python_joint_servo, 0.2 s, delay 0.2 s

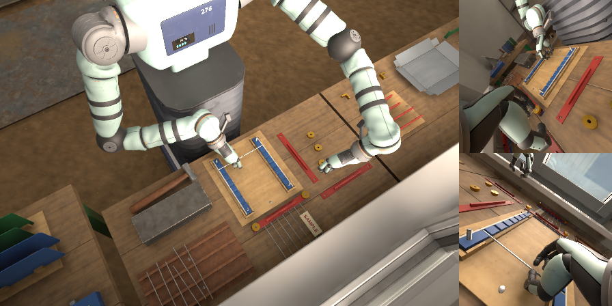R joints 20 26 -61 114 17 -87 103, 346 -19 10, 1 24 -97, 100 1 1, 3, tips 15 28 90, 15 51 92, 5 37 56. L joints 63 40 -53 50 135 -93 -63, 558 204 98, 0 0 -100, 21 98 0, 19, tips 14 -17 91, 14 -61 92, 5 -36 62. Torso joints 252. Base. Camera 709 -263 1001, -37 22 -90, 52 85 0
right.servo_j([0.355, 0.449, -1.063, 1.994, 0.294, -1.510, 1.792])
right.gripper.move(0.003)
right.move_thumb(0.015, 0.028, 0.090)
right.move_index(0.015, 0.051, 0.092)
right.move_middle(0.005, 0.037, 0.056)
left.servo_j([1.095, 0.691, -0.934, 0.873, 2.348, -1.619, -1.103])
left.gripper.move(0.019)
left.move_thumb(0.014, -0.017, 0.091)
left.move_index(0.014, -0.061, 0.092)
left.move_middle(0.005, -0.036, 0.062)
torso.move(0.252)
base.move(0.000, 0.000, 0.000)

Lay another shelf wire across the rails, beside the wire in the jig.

right.servo_j([0.353, 0.446, -1.042, 2.031, 0.324, -1.555, 1.782])
right.gripper.move(0.005)
right.move_thumb(0.015, 0.027, 0.090)
right.move_index(0.015, 0.052, 0.092)
right.move_middle(0.005, 0.037, 0.062)
left.move_thumb(0.014, -0.016, 0.091)
